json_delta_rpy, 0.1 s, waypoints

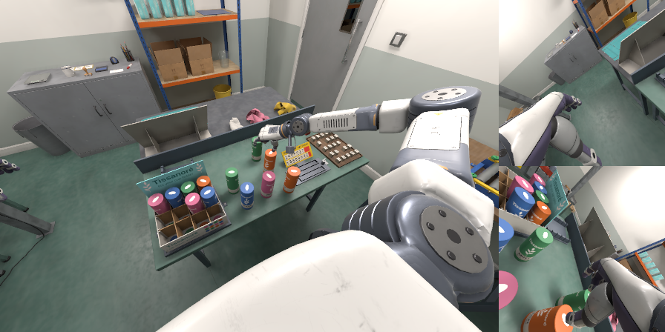R 557 -400 212, 29 -8 -95, 72 67 16, 50, tips 16 2 125, 15 91 125, 6 43 74, -10 40 66, -21 39 59. L 713 396 349, 0 0 -100, -100 0 0, 96, tips 15 12 123, 21 -106 124, 4 -106 125, -13 -107 122, -28 -104 102. Base. Camera 116 -41 737, 55 -35 -76, -53 -85 0

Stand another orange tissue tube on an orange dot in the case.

{"right": {"position": {"x": 0.7, "y": -47.7, "z": -28.0}, "rotation": {"roll": -0.2, "pitch": -0.2, "yaw": 0.7}, "thumb": {"thumb_x": 0.0, "thumb_y": -0.2, "thumb_z": 0.0}, "index": {"index_x": 0.1, "index_y": 0.5, "index_z": -0.1}, "middle": {"middle_x": 0.0, "middle_y": 0.0, "middle_z": 0.1}, "ring": {"ring_x": 0.0, "ring_y": 0.0, "ring_z": 0.1}, "little": {"little_x": 0.4, "little_y": 0.3, "little_z": 0.1}}, "left": {"position": {"x": -0.6, "y": -1.3, "z": 0.6}}, "base": {"forward": -0.1, "left": -0.1, "turn_left": 0.0}}
